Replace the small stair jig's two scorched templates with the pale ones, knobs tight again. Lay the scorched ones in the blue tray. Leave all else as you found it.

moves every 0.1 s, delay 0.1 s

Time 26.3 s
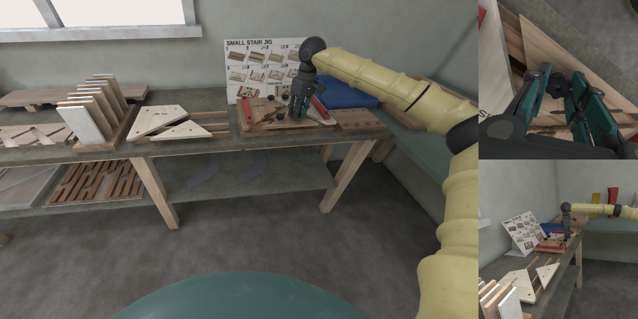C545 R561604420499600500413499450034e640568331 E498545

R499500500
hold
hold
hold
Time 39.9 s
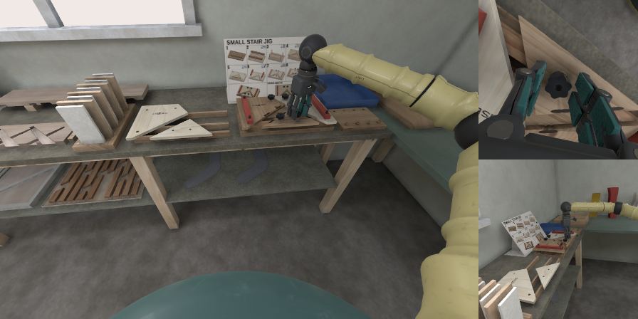C545 R561602420500600500409500458044e640562330 E498545

R500500500500543500500e500498500
R499499500500551500500
R499499500500552500500e500499500
R499499499500552500500
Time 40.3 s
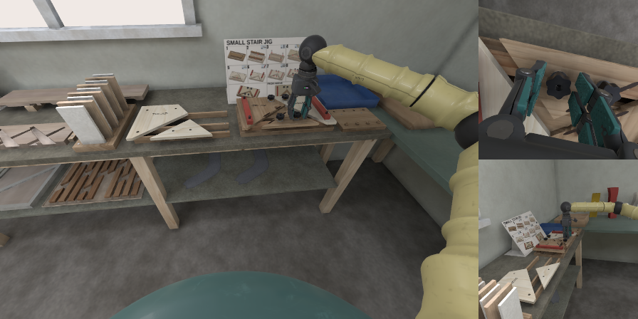C545 R561603420500600500400500508044e640562330 E498545

R500500499500552500500
R500499500500552500500e500499500
R500499500500552500500
R499501500500552500500
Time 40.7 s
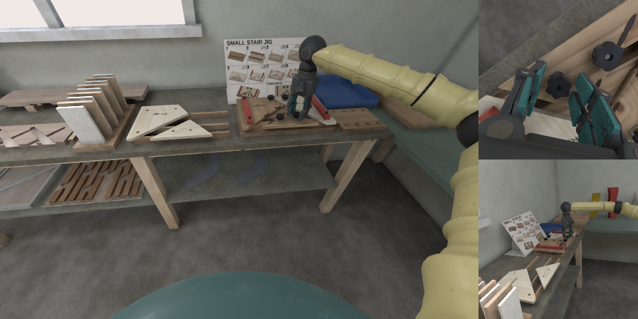C545 R561603420500600500435500576044e640561330 E498545

R499500500501552500500
R499499500500552500500e500499500
R500499500500552500500
R500500500500552500500
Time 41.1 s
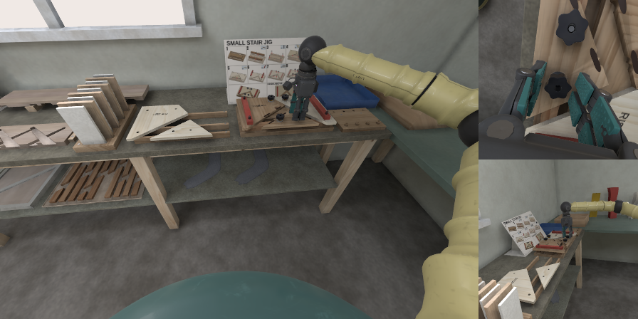C545 R561603420500600500508500600044e640560330 E498545

R500499499500552500500
R499499499500552500500e500497499
R499499500500552500500
R500500500500552500500
